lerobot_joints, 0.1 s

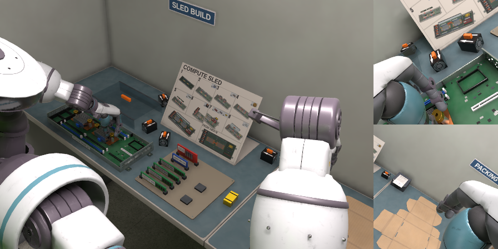R joints 2 81 62 119 90 -103 21, 429 -545 531, 0 0 -100, 100 0 0, 119, tips 21 -14 152, 30 130 154, 6 130 155. L joints 110 74 -121 121 38 -48 72, 603 359 61, 0 0 -100, -100 0 0, 0, tips 8 -46 154, 36 -70 155, 9 -56 91. Torso joints 528. Base. Camera -206 -756 1133, 60 52 -60, 67 -75 2
{"right_j1.pos": 2.4, "right_j2.pos": 80.8, "right_j3.pos": 62.1, "right_j4.pos": 119.0, "right_j5.pos": 90.3, "right_j6.pos": -102.9, "right_j7.pos": 21.2, "right_grip.pos": 100, "right_thumb_x.pos": 21.3, "right_thumb_y.pos": -13.6, "right_thumb_z.pos": 151.9, "right_index_x.pos": 29.9, "right_index_y.pos": 129.6, "right_index_z.pos": 153.6, "right_middle_x.pos": 5.8, "right_middle_y.pos": 130.3, "right_middle_z.pos": 154.5, "left_j1.pos": 110.2, "left_j2.pos": 73.5, "left_j3.pos": -121.4, "left_j4.pos": 120.7, "left_j5.pos": 38.1, "left_j6.pos": -47.8, "left_j7.pos": 71.6, "left_grip.pos": 0, "left_thumb_x.pos": 8.3, "left_thumb_y.pos": -45.9, "left_thumb_z.pos": 153.8, "left_index_x.pos": 36.4, "left_index_y.pos": -69.6, "left_index_z.pos": 155.1, "left_middle_x.pos": 9.0, "left_middle_y.pos": -56.0, "left_middle_z.pos": 91.1, "t1.pos": 528.0, "forward.pos": 0.0, "left.pos": 0.0, "turn_left.pos": 0.0}

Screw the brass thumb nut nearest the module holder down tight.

{"right_j1.pos": 2.4, "right_j2.pos": 80.8, "right_j3.pos": 62.1, "right_j4.pos": 119.0, "right_j5.pos": 90.3, "right_j6.pos": -103.0, "right_j7.pos": 21.2, "right_grip.pos": 100, "right_thumb_x.pos": 21.2, "right_thumb_y.pos": -13.5, "right_thumb_z.pos": 151.9, "right_index_x.pos": 30.0, "right_index_y.pos": 129.5, "right_index_z.pos": 153.6, "right_middle_x.pos": 5.7, "right_middle_y.pos": 130.2, "right_middle_z.pos": 154.5, "left_j1.pos": 110.2, "left_j2.pos": 73.5, "left_j3.pos": -121.4, "left_j4.pos": 120.7, "left_j5.pos": 38.1, "left_j6.pos": -47.7, "left_j7.pos": 71.6, "left_grip.pos": 0, "left_thumb_x.pos": 3.3, "left_thumb_y.pos": -43.9, "left_thumb_z.pos": 153.8, "left_index_x.pos": 40.4, "left_index_y.pos": -73.6, "left_index_z.pos": 155.1, "left_middle_x.pos": 9.0, "left_middle_y.pos": -56.0, "left_middle_z.pos": 91.2, "t1.pos": 528.0, "forward.pos": 0.1, "left.pos": 0.0, "turn_left.pos": 0.0}
